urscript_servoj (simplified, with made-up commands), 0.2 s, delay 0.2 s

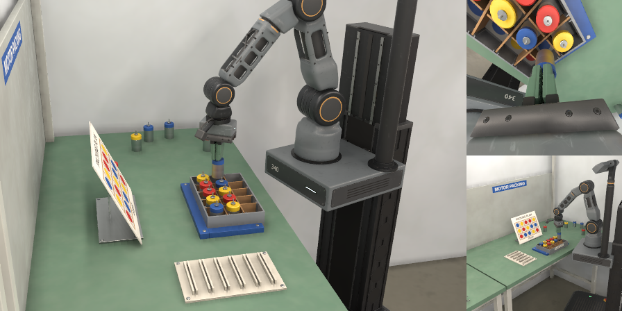R joints 10 10 130 -1 40 -51, 387 -60 131, 0 -1 -100, 66 -75 1, 2. Torso joints 487. Base. Camera 1177 1202 770, -51 -76 -40, -84 54 3
servoj([0.1764, 0.1672, 2.2758, -0.0156, 0.6985, -0.8883])
rq_move(248)
set_torso([0.487])
set_base([0.000, 0.000, 0.0000])

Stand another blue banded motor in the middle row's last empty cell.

servoj([0.1737, 0.1893, 2.2796, -0.0164, 0.6733, -0.8834])
rq_move(254)
set_base([0.000, 0.000, -0.0002])
